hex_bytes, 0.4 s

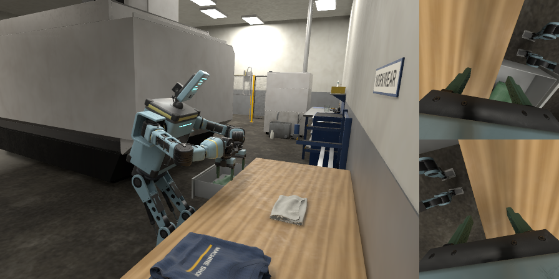R 103 547 1520, 0 100 0, 92 0 -39, 75. L 193 545 1719, 1 100 0, -92 1 39, 78. Base. Camera 1449, 0 20 98, 100 -2 0

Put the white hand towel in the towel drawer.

8008008008008008005168008008008008008004AE7F8598800
